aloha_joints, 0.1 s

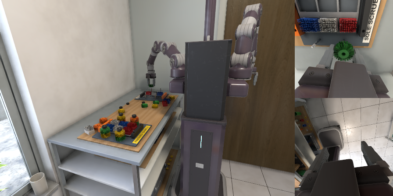R joints 20 8 25 127 0 20 -20, 306 -276 191, 0 0 -100, 0 -100 0, 94. L joints 44 56 14 63 0 48 126, 431 546 114, 0 -1 -100, 17 99 -1, 54. Torso joints 783. Base. Camera -1042 -30 494, 87 37 -31, 38 -92 -5
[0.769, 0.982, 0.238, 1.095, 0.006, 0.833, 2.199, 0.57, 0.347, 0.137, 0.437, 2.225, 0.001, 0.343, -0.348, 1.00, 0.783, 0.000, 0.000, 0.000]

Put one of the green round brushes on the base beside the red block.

[0.768, 0.985, 0.240, 1.094, 0.006, 0.829, 2.199, 0.51, 0.347, 0.138, 0.437, 2.224, 0.001, 0.344, -0.348, 1.00, 0.783, 0.000, 0.000, 0.000]
